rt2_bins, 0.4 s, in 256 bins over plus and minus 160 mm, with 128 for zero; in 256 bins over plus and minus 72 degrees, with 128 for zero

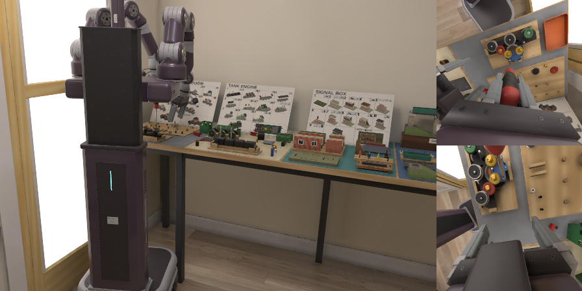R 367 -145 113, 9 29 -95, 96 -30 0, 94. L 410 -31 200, -1 -1 -100, 71 71 -1, 30. Base. Camera -1618 -545 507, 96 8 -26, 9 -100 3

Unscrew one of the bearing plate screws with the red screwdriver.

0 128 128 128 128 128 128 0 128 130 128 129 127 217 199 128 128 128
